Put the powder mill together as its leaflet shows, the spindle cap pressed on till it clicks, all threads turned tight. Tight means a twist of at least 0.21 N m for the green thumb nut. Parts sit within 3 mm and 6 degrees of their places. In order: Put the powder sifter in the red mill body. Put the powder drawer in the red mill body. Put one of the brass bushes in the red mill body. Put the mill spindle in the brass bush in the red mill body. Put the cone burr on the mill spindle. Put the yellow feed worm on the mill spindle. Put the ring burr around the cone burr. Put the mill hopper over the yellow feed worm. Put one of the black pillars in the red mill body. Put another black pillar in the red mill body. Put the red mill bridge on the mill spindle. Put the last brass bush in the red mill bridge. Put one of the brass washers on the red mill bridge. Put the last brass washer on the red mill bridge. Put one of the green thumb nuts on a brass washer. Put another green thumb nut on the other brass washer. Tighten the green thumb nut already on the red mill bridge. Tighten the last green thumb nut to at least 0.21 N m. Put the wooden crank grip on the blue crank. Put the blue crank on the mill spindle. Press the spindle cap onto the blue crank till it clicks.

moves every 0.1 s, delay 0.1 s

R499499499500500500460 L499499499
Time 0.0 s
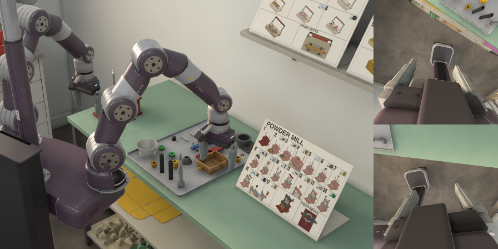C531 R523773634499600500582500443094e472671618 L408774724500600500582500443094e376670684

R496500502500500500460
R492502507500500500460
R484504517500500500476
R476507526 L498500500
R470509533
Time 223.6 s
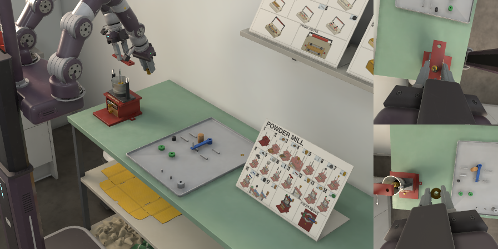C531 R460783826521594528580500440026e418676776 L429786861525591468421500438032e375685849

hold
hold
hold
hold
hold
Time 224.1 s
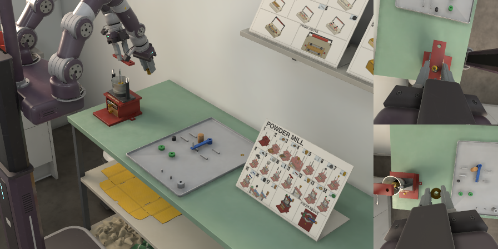C531 R460783826521594528580500440026e418676776 L429786861525591468421500438032e375685849

hold
hold
L498503503
L497508508
L497514513500499500500
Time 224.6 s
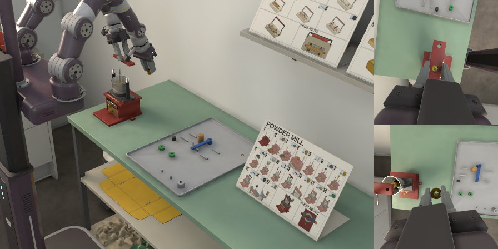C531 R460783826521594528580500440026e418676776 L429787862525591468421499438032e375685850

L498517516
L498515514
L498509509
L498503503
hold
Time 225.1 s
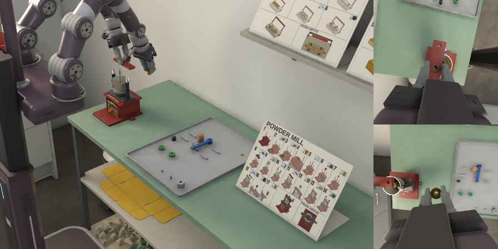C531 R460783826521594528580500440026e418676776 L429795869525591468422499438032e377692856

hold
hold
hold
hold
hold
hold
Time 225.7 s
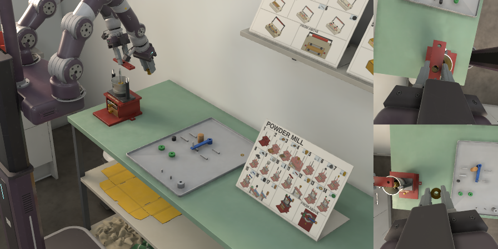C531 R460783826521594528580500440026e418676776 L428795868525591468422499438032e377692856

L499498499
hold
L496500497
L492501493
L489502490
L487504488
L490510491
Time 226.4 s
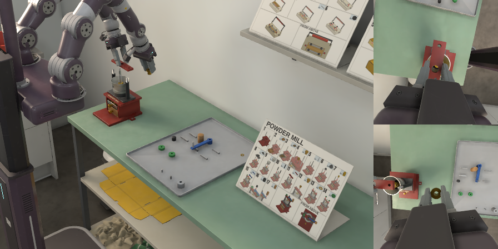C531 R460783826521594528580500440026e418676776 L426796866525591468422500438032e376691855

L495515495
L498514498
L499510499
hold
hold
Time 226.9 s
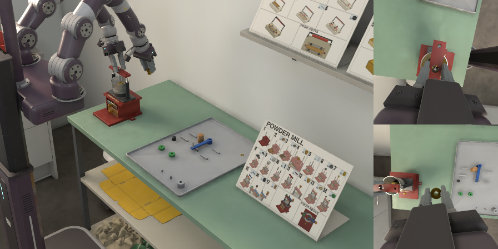C531 R460783826521594528580500440026e418676776 L423803864525591468422499438032e377694856

hold
L499498499
hold
L500500499
L500501499501500499500
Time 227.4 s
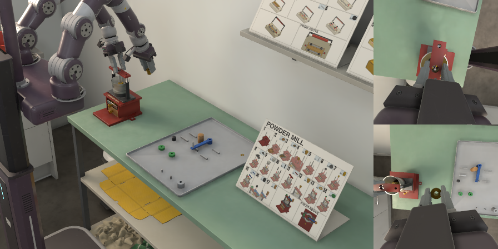C531 R460783826521594528580500440026e418676776 L423803864525591468422499438032e377694856

L499502499
L499502499
L499503499
L499503499
L499503499
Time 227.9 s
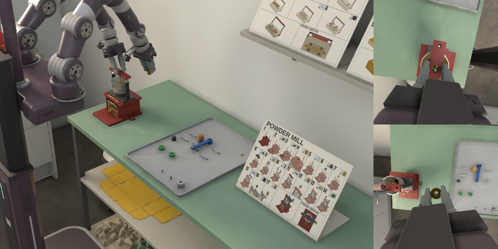C531 R460783826521594528580500440026e418676776 L424805864526591469422501438032e378696857

L499503499
L499504499
L499503499
L499503499
L499503499
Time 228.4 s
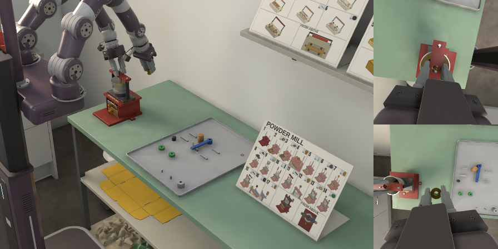C531 R460783826521594528580500440026e418676776 L424808864525591469422500438032e378697857

L499503499
L499503499
L499503499
L499503499
hold
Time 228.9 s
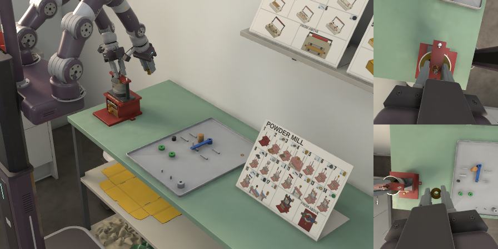C531 R460783826521594528580500440026e418676776 L424810864526591469422501438032e379699858

L499501499
hold
hold
L499499500
hold
hold
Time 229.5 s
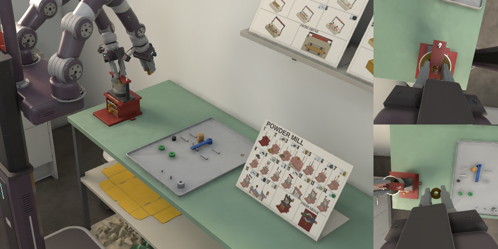C531 R460783826521594528580500440026e418676776 L424810864526591468422501438032e379700858

L499499499
L499498499
hold
hold
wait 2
L499499499500500500510
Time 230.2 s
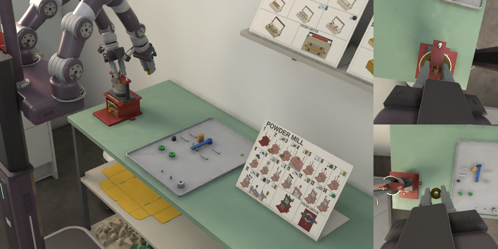C531 R460783826521594528580500440026e418676776 L424810864526591469422500438032e379699858

L499499499500500500508
hold
hold
L499497499
L499493499
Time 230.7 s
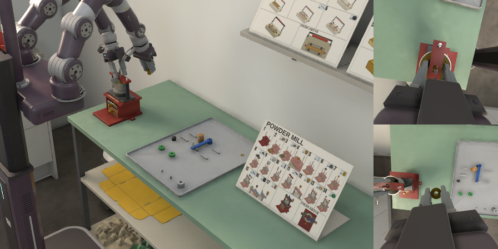C531 R460783826521594528580500440026e418676776 L423810864525591469422500438040e379699858

R497499501 L496486502
R493500505 L488478509501500501500
R486502513 L477475517503500503500
R477505523 L468477525504500504500
R471507530 L463481530504501504500
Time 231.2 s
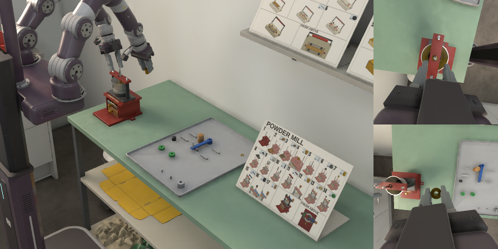C531 R455785832521594527580500439026e416677780 L415800872523593472422501437040e372691858

R467508535501499500500 L461482532505501504500
R464508537 L461482532505500505500
R463508537 L462481531505500505500
R463509537 L464482529505500505500
R464509537 L469484524504500504500
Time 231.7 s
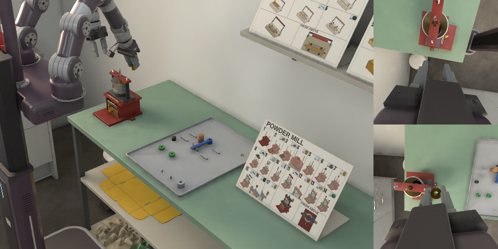C531 R437789852521594527580499440026e407684792 L396790889517597480422501438040e359684861

R467508534501499500500 L477488518503500504500
R472506528 L485492512
R479504521 L491495506502500502500
R486502514 L496498501
R492501506
